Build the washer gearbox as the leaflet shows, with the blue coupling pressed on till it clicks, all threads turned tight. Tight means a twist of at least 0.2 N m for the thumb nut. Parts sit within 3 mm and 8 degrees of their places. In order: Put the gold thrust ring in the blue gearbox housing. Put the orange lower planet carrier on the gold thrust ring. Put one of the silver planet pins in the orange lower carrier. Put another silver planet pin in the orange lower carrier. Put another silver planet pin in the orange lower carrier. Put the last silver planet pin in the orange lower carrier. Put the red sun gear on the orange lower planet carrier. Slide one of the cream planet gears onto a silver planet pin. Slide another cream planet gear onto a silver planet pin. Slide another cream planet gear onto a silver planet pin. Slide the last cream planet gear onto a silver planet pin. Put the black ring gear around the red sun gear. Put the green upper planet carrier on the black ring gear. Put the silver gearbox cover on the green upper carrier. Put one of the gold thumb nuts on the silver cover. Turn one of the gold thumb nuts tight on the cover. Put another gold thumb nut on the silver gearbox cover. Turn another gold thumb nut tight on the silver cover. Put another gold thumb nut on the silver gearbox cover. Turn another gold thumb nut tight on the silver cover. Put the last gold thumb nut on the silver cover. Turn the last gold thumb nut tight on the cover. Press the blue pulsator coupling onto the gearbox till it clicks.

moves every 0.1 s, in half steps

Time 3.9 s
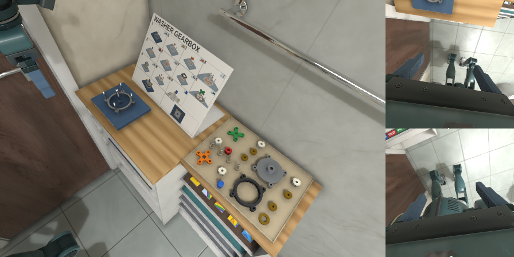C555 R436594245500600500562499422110e460554176 L422588339500600500561500421110e353557320

hold
L496500496
L487500489
L473500477e467508513
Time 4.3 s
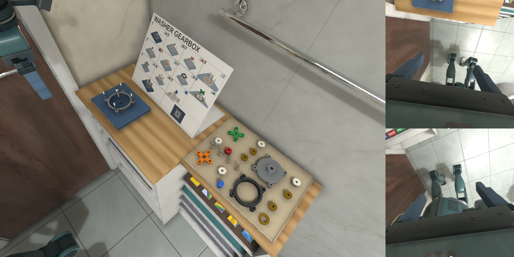C555 R436594245500600500562500422110e460554176 L420588338500600500561500421110e351557320

L458500462e450518525
L441500450e437526531
L425498437e426524524
L416498430e423518510
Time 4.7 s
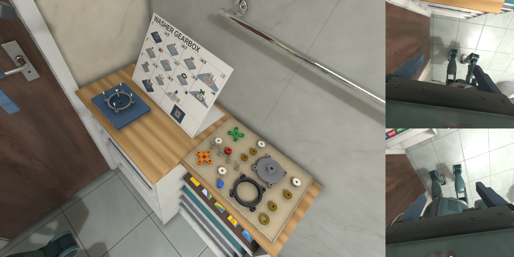C555 R436594245500600500562500422110e460554176 L408588328500600501561500421110e338561325

L416500428e428520507
L414500426e435526509
L414500426e445530512
L421498434e455528509
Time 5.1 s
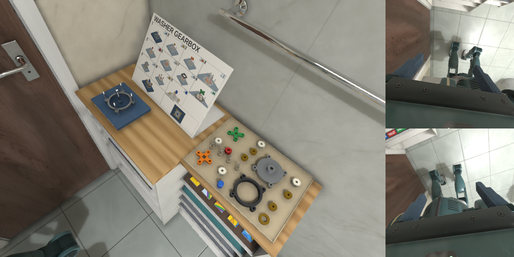C555 R436594245500600500562500422110e460555176 L388588311500600501561501421110e324567327

L436498444e462518502
L453500459e469508495
L469500473e479502494
L482500486e487502495
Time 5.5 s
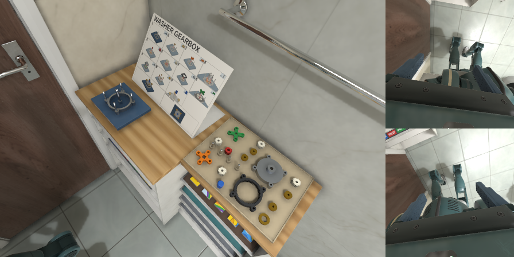C555 R436594245500600500562500422110e460554176 L379588303500600501561501421110e317569327

hold
hold
hold
hold
R500496500 L500496500
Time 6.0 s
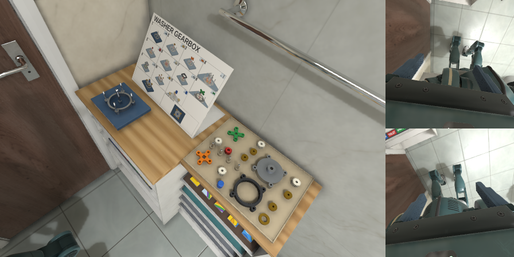C555 R436594245500600500562500422110e460555176 L379588303500600500561500421110e317569326

R500484500e500484500 L500484500e500484500
R500468500e500466500 L500468500e500468502
R500456500e500456500 L500456498e500456500
R500448500e498456502 L500448500e502454498
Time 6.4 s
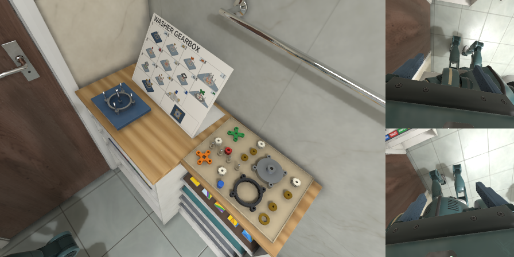C555 R436588245500600500562500422110e460549176 L378582303500600500561500421110e317563326

R500450500e498458502 L500450500e502456498
R500458500e500460500 L500458500e500460500
R500462500e502460500 L500462500e500460502
R500460500e500458500 L502460500e500458500
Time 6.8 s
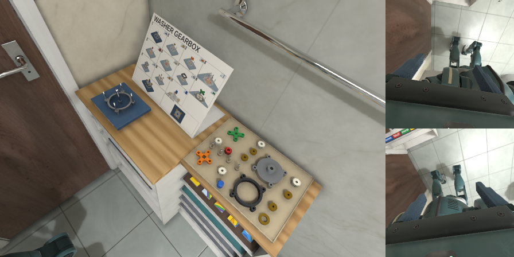C555 R436578245500600500562499422110e460540176 L378572303500600500561501421110e317554326

R500458500e500458500 L500458500e500458500
R500458500e500458500 L500458500e500460500
R500462500e500460500 L500462500e498460500
R500466500e502460498 L500466500e496462502
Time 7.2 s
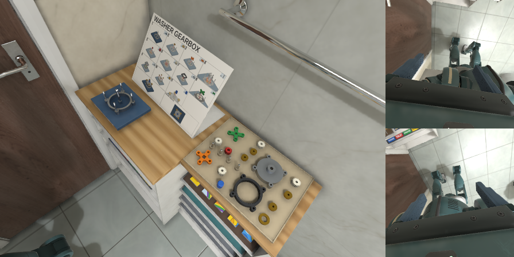C555 R436569245500600500562500422110e459531176 L379563303500600500561500421110e317545326

R500478500e504466498 L500478500e496470504
hold
hold
hold
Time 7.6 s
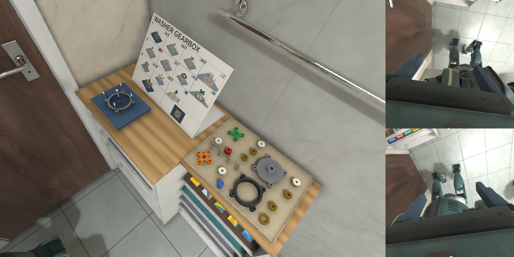C555 R436566245500600500562499422110e460527176 L379561303500600500562500421110e317542327

hold
hold
B501499503
B507496513
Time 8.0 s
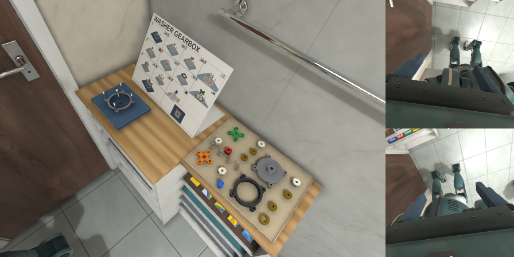C555 R436566246500600500563500422110e460527176 L378561303500600500562500422110e317542327

B517491528
B526486544
B534482558
B539480566
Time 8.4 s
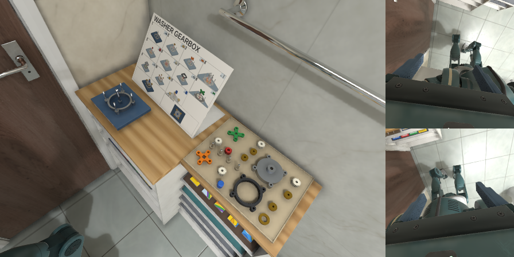C555 R444566255501600500571500430110e476527189 L379561306500600500571500429110e315542322

B541480569
B541480569
B537481563
B532484554
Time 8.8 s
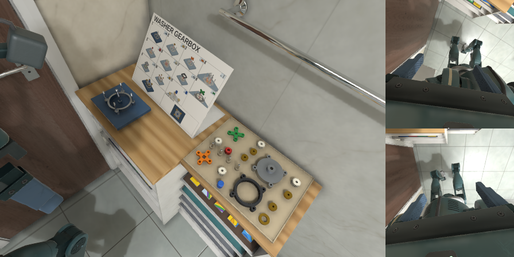C555 R454566276500600500585500447110e498527216 L381561311500600500584500446110e314542313

B523488540
B513493524
B505498511
B505500511
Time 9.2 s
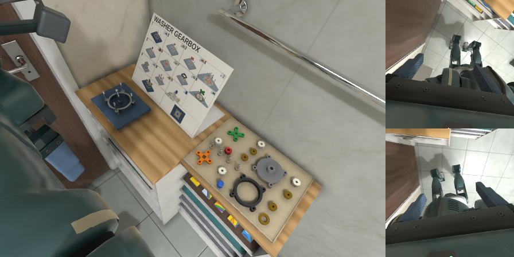C555 R456566283500600500588500453110e505527228 L380561313500600500588501452110e314542310

B510500523
B518499540
B524499553
B528500563
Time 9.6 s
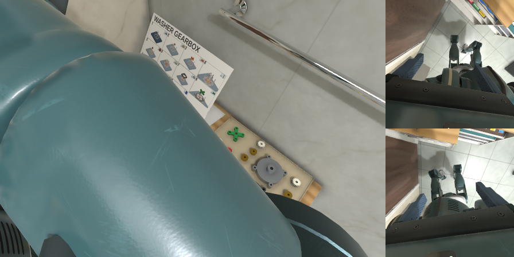C555 R453566296500600500593500464110e508527244 L374561316499600500593501463110e309542306

B531500570
B533500574
B533500573
B532500571
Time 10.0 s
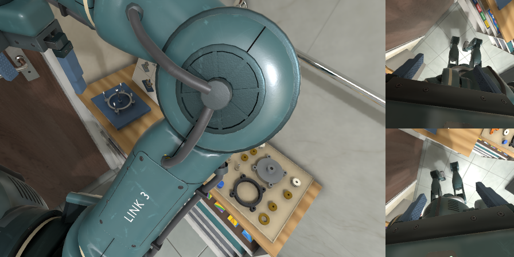C555 R444566317500600500599500485110e509527278 L363561320500600500599500484110e302542296

B529500566
B525500556
B520500544
B514499531
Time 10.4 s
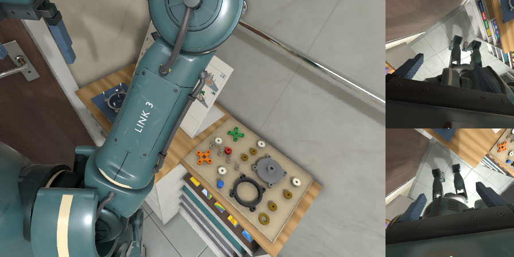C555 R435566331501600500600499501110e504527305 L354561321500600500600500500110e297542288

B507499516
hold
hold
hold
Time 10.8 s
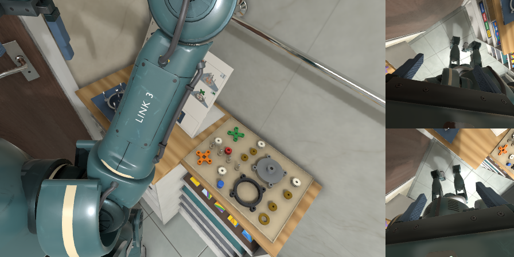C555 R434566332500600500600500502110e503527309 L353561321500600500600500501110e297542286

hold
R502502502500500500460
R508508501500502500460
R514516503500504500460
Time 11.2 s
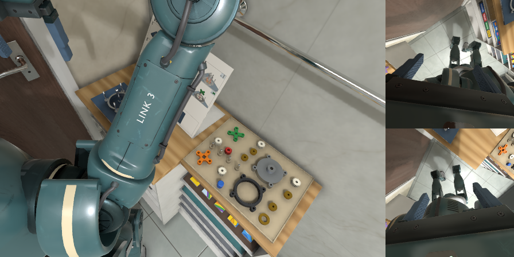C555 R435567332500600500600500501093e504527309 L353561321500600500600500501110e297542286

R531532507500510500460
R546548513500514500460
R562566516500518500466e557534490
R572574517500522500500e565540485
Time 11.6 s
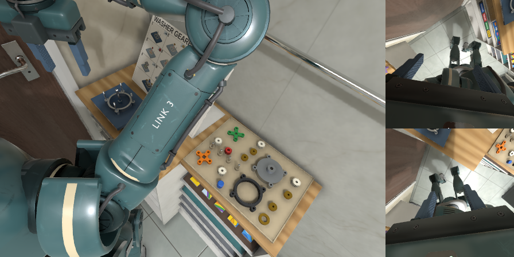C555 R445579335500600500600500490057e513532309 L353561321500600500600500501110e297542286

R576578518500524500500e567548485
R576582520500524500500e565554487
R578582520500524500500e563558483
R576580518500522500500e558562482
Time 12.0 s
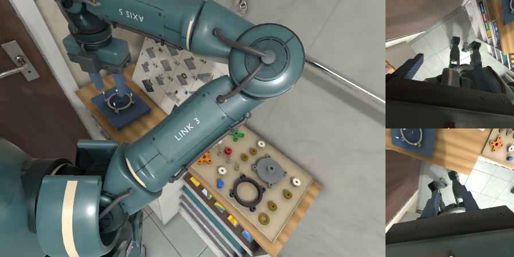C555 R462596339500600500596500473045e527544305 L353561321500600500600500501110e297541286

R576580518500522498500e554564480
R578582518500524498500
R580580514502524500500e555588472
R583578507502524500500
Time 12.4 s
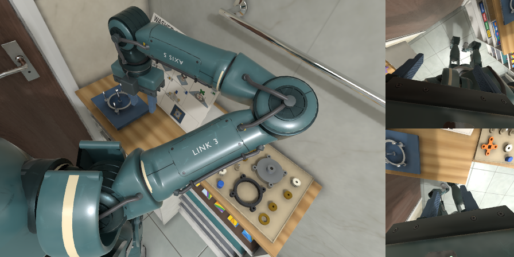C555 R478613342500600500590501457045e539560301 L353561321500600500600500501110e297542286

R586574499500526498500
R588572491500526498500
R588566481500526498500
R589562471500524500500
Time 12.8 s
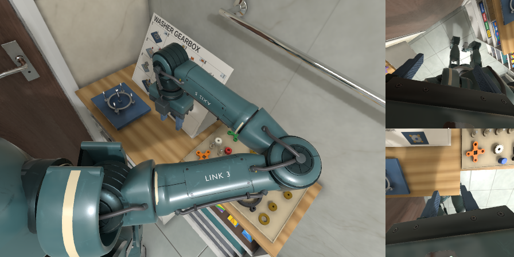C555 R497628339500600500580500441045e548580288 L353561321500600500600500501110e297542286

R591556462500524500500e512606404
R592550454500526498500e497588398
R591542444500526498500e485566393
R588536439500524498500e478546388
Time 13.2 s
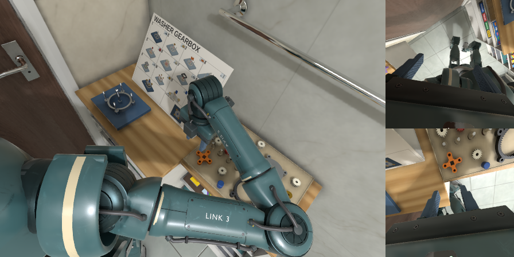C555 R516639329500600500568500427045e548600266 L353561321500600500600500501110e297541286

R588530435500524500500e470524388
R587528431500524500500e465500391
R585528429500522498500e463478397
R583526431500522498500e461476412
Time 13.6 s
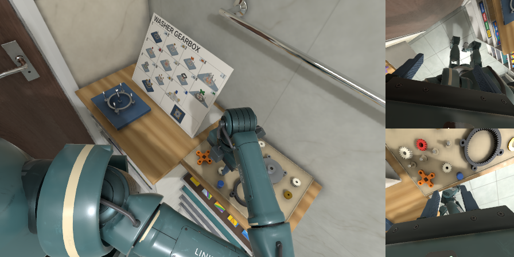C555 R534645314500600500555500416045e541601243 L353561321500600500600500501110e297542286

R585526431500524498500
R585528431500524500500
R585530427500522500500
R585528429500522500500e465510455
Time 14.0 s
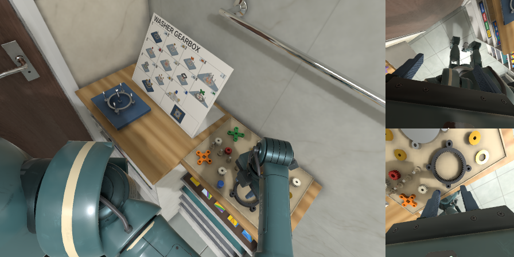C555 R552651299500600500540500408045e532600228 L353561321500600500600500501110e297541286

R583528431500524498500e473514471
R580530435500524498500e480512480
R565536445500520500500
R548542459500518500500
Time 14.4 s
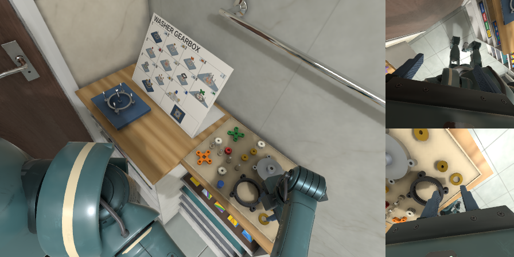C555 R568658286500600500524500403045e527602223 L353561321500600500600500501110e297542286

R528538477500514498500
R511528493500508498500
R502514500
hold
